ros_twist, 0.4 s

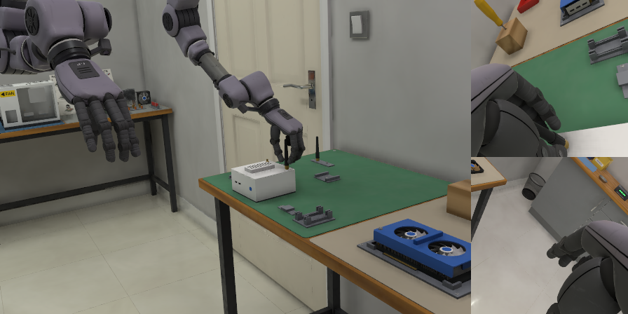R 400 -300 303, 0 0 -100, 100 0 0, 96, tips 15 -12 123, 26 105 124, 5 106 125, -16 106 122, -40 102 103. L 196 332 101, -1 -1 -100, -98 -20 1, 16, tips 15 -31 124, 22 -62 125, 5 -63 125, -11 -40 66, -27 -38 59. Base. Camera 1097 -656 475, -72 64 -26, 68 73 -7

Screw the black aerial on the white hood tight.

right_twist: {linear: {x: 0.000, y: 0.000, z: 0.000}, angular: {x: 0.00, y: 0.00, z: 0.00}}
right_gripper: {position: 0.096}
right_thumb: {thumb_x: 0.000, thumb_y: 0.000, thumb_z: 0.000}
right_index: {index_x: 0.000, index_y: 0.000, index_z: 0.000}
right_middle: {middle_x: 0.000, middle_y: 0.000, middle_z: 0.000}
right_ring: {ring_x: 0.000, ring_y: 0.000, ring_z: 0.000}
right_little: {little_x: 0.000, little_y: 0.000, little_z: 0.000}
left_twist: {linear: {x: 0.005, y: 0.000, z: 0.000}, angular: {x: 0.00, y: 0.01, z: 1.38}}
left_gripper: {position: 0.016}
left_thumb: {thumb_x: 0.000, thumb_y: 0.000, thumb_z: 0.000}
left_index: {index_x: 0.000, index_y: 0.000, index_z: 0.000}
left_middle: {middle_x: 0.000, middle_y: 0.000, middle_z: 0.000}
left_ring: {ring_x: 0.000, ring_y: 0.000, ring_z: 0.000}
left_little: {little_x: 0.000, little_y: 0.000, little_z: 0.000}
cmd_vel: {linear: {x: 0.000, y: 0.000}, angular: {z: 0.000}}
